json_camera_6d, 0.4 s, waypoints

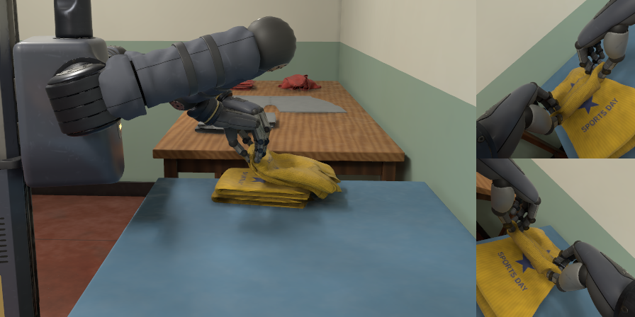R 31 -4 1450, 29 91 29, 91 -36 20, 2, tips 21 42 123, 21 61 126, 4 57 125, -13 51 122, -27 54 109. L 42 -36 1581, 27 96 7, -88 22 42, 3, tips 15 -40 123, 21 -58 125, 4 -58 125, -13 -54 122, -28 -55 109. Base. Camera 438, 0 -97 -23
{"right": {"position": [0.031, -0.004, 1.450], "rotation": [-0.286, -0.210, 0.935, 0.912, -0.359, 0.198], "gripper": 0.002, "thumb": [0.021, 0.042, 0.123], "index": [0.021, 0.061, 0.126], "middle": [0.004, 0.057, 0.125], "ring": [-0.013, 0.051, 0.122], "little": [-0.027, 0.054, 0.109]}, "left": {"position": [0.042, -0.036, 1.581], "rotation": [-0.387, 0.178, -0.905, -0.881, 0.217, 0.420], "gripper": 0.003, "thumb": [0.015, -0.040, 0.123], "index": [0.021, -0.058, 0.125], "middle": [0.004, -0.058, 0.125], "ring": [-0.013, -0.054, 0.122], "little": [-0.028, -0.055, 0.109]}, "base": [0.000, 0.000, 0.000]}

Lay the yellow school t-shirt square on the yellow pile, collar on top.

{"right": {"position": [0.011, 0.016, 1.454], "rotation": [-0.287, -0.202, 0.936, 0.905, -0.378, 0.195], "gripper": 0.000, "thumb": [0.018, 0.061, 0.114], "index": [0.021, 0.044, 0.120], "middle": [0.004, 0.052, 0.122], "ring": [-0.013, 0.052, 0.121], "little": [-0.027, 0.054, 0.109]}, "left": {"position": [0.021, -0.016, 1.586], "rotation": [-0.389, 0.185, -0.903, -0.874, 0.236, 0.425], "gripper": 0.001, "thumb": [0.016, -0.048, 0.120], "index": [0.020, -0.053, 0.123], "middle": [0.004, -0.056, 0.125], "ring": [-0.013, -0.054, 0.122], "little": [-0.028, -0.056, 0.109]}, "base": [0.000, 0.000, 0.000]}
